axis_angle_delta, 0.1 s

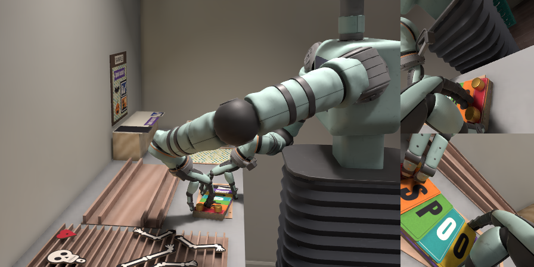R 358 -21 8, 3 0 -100, 99 -16 3, 81, tips 13 -10 103, 18 88 105, 3 94 104. L 405 117 30, 0 -1 -100, 79 62 -1, 35, tips 13 -16 104, 20 -63 106, 5 -63 105. Base. Camera 317 1202 505, 8 -97 -25, -100 -9 2

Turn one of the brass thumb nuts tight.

right position: -0.1 0.0 -0.2; rotation: 0.26 0.96 0.10 0.4; thumb: 0.0 -0.1 0.0; index: 0.0 0.1 0.0; middle: 0.0 -0.7 0.2
left position: 0.0 0.0 -0.2; rotation: 0.30 -0.72 0.63 0.2; gripper: 3.5; thumb: 0.0 0.0 0.0; index: 0.1 -0.2 0.0; middle: 0.0 -0.1 0.0
base: 0.0 0.0 0.0
